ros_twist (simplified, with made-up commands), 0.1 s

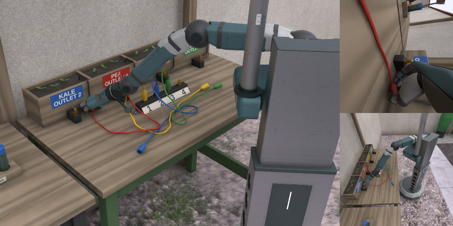R 234 767 868, 57 38 -72, -48 87 8, 30, tips 15 25 124, 22 70 125, 4 69 125. Base. Camera -1225 361 1783, 85 4 -53, 6 -100 1

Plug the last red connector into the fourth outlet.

twist: {linear: {x: 0.004, y: -0.001, z: -0.003}, angular: {x: -0.02, y: -0.01, z: -0.04}}
gripper: {position: 0.030}
thumb: {thumb_x: 0.000, thumb_y: 0.000, thumb_z: 0.000}
index: {index_x: 0.000, index_y: 0.000, index_z: 0.000}
middle: {middle_x: 0.000, middle_y: 0.000, middle_z: 0.000}
cmd_vel: {linear: {x: 0.000, y: 0.000}, angular: {z: 0.00}}
